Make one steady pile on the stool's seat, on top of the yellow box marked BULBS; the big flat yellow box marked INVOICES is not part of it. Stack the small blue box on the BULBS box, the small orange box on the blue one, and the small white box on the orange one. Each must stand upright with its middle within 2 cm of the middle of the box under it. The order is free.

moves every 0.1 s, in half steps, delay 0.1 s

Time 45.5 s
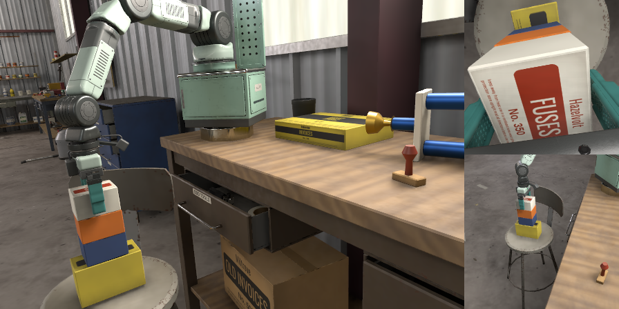C513 R412573449500600500553500415094e437450494

R500452500
R500422500
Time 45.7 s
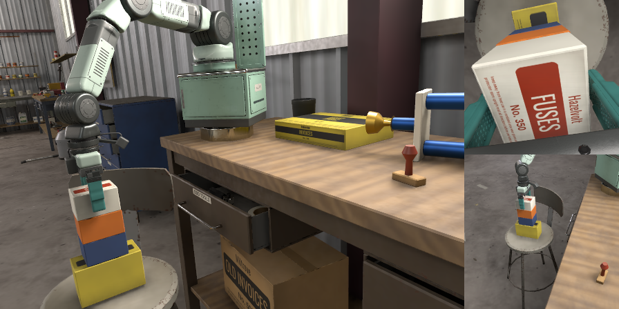C513 R412568449500600500553500415094e437446494

R499408502
R500412500
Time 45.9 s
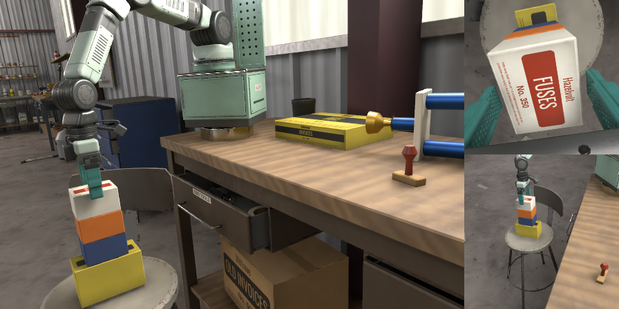C513 R412559449500600500553500415094e438438496

R500430500
R500462500
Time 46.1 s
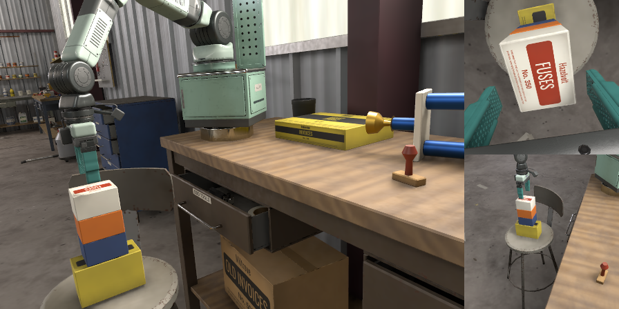C513 R412551449500600500553500415094e439432498

R500488500
hold
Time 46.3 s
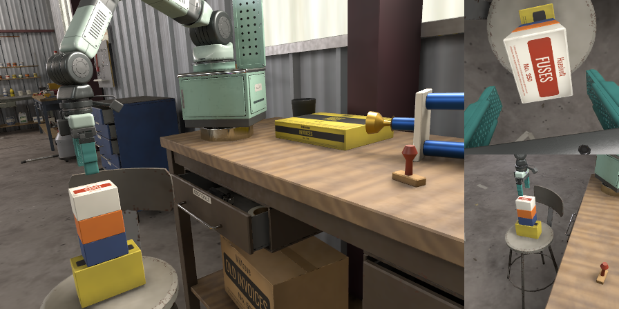C513 R412549449500600500553500415094e439431498

hold
hold
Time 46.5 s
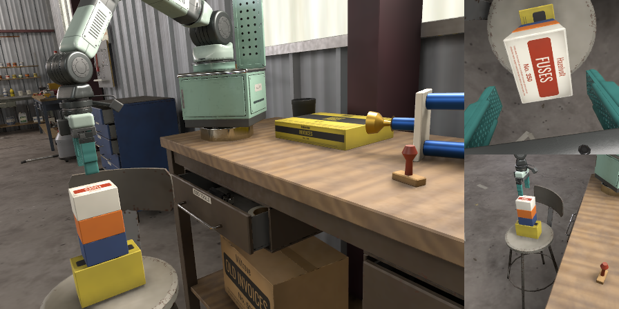C513 R412549449500600500553500415094e439431498

hold
hold
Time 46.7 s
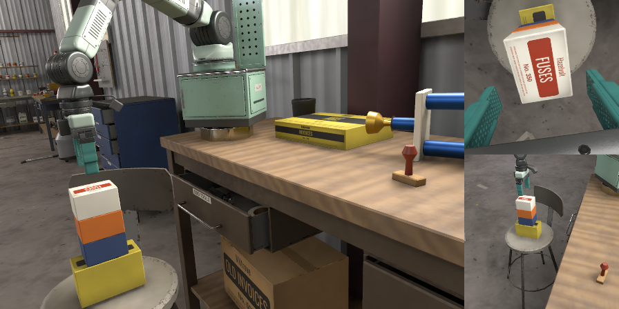C513 R412549449500600500553500415094e439431498

hold
hold
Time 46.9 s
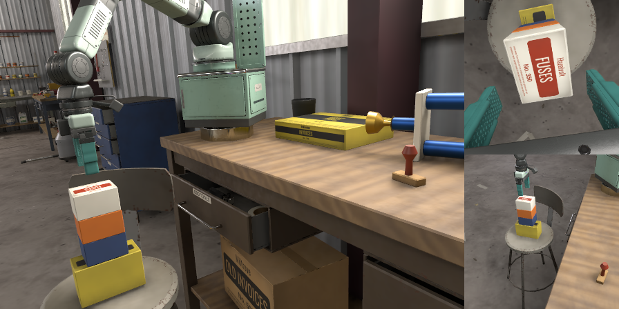C513 R412549449500600500553500415094e439431498

hold
hold
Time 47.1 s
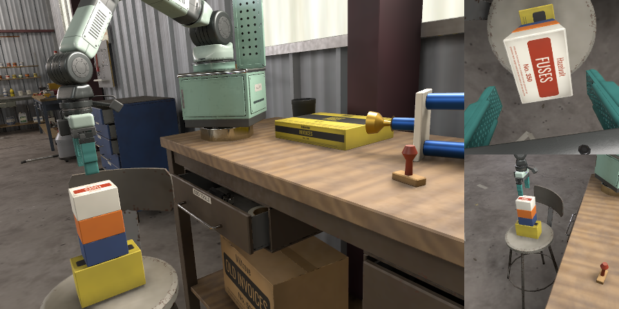C513 R412549449500600500553500415094e439431498

done
